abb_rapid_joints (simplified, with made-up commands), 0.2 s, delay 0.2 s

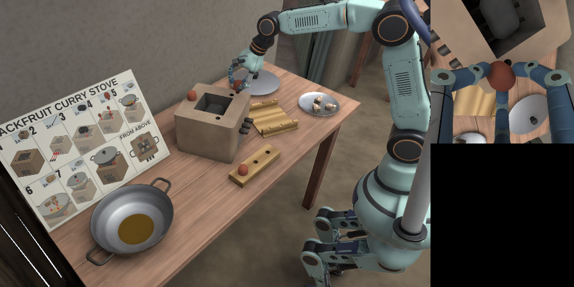R joints 0 9 89 7 50 45, 556 22 250, 37 9 -93, 63 -75 18, 32, tips 0 -25 146, 20 12 146, -21 12 146. Torso joints 191. Base. Camera 117 963 899, 37 -64 -68, -87 -50 0
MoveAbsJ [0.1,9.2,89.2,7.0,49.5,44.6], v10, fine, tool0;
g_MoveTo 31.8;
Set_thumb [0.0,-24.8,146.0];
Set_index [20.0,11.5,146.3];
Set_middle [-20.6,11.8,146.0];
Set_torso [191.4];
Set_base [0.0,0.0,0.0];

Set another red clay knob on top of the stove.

MoveAbsJ [0.7,14.2,84.0,5.0,49.2,48.4], v150, fine, tool0;
g_MoveTo 16.5;
Set_thumb [0.0,-16.7,142.9];
Set_index [10.9,4.4,142.2];
Set_middle [-11.5,6.8,141.9];
Set_base [0.2,-0.1,0.0];
